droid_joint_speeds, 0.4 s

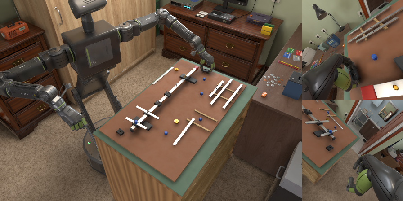R joints 89 88 -86 126 82 -56 16, 402 -309 1012, 0 0 -100, 90 43 0, 15, tips 18 26 107, 17 68 107, 6 43 74, -10 40 66, -21 39 60. L joints 89 99 -111 86 75 -33 26, 373 651 886, 0 0 -100, -89 -47 0, 33, tips 15 -20 125, 24 -68 126, 6 -68 126, -10 -40 66, -21 -39 60. Torso joints 437. Base. Camera 1237 -466 1926, -58 42 -70, 61 79 -3

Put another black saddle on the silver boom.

[0.00, 0.00, 0.00, 0.00, 0.00, 0.00, 0.00, 0.84, 0.000, 0.000, 0.000, 0.000, 0.000, 0.000, 0.000, 0.000, 0.000, 0.000, 0.000, 0.000, 0.000, 0.000, 0.000, 0.01, 0.01, 0.02, 0.01, 0.01, -0.03, -0.02, 0.83, 0.005, -0.048, -0.013, -0.002, 0.020, -0.009, 0.000, 0.019, -0.011, 0.000, 0.000, -0.007, 0.002, 0.000, -0.008, 0.000, 0.000, 0.000, 0.000]
